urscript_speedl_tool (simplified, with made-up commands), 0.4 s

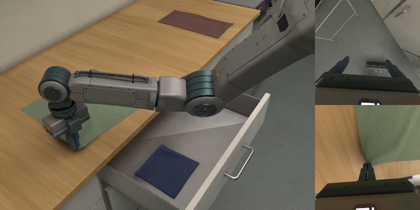R -266 622 573, -1 100 -1, 70 2 71, 2. L -225 635 -102, 0 100 0, -16 0 99, 110. Camera 1534, -3 65 76, 100 4 0

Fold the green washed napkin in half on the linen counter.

right: speedl(in_tool([0.002, 0.130, -0.113, 0.39, 0.00, 0.01]), a=5)
right: rq_move(255)
left: speedl(in_tool([-0.001, 0.000, -0.001, 0.00, 0.00, 0.00]), a=5)
left: rq_move(0)
